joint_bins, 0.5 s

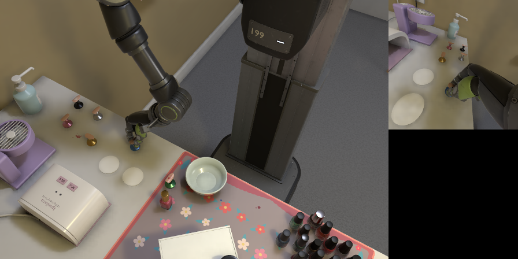R joints 103 39 23 119 52 72 28, 358 -251 31, 38 -1 -92, -25 -96 -10, 1, tips 17 40 113, 19 66 113, 7 50 66, -12 46 59, -26 45 54. Torso joints 822. Camera 754 191 876, -50 -31 -81, -52 85 0

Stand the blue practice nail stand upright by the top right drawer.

126 127 128 126 128 127 128 17 127 122 129 127 134 129 128 128 128 128 128 128 128 128 128 128
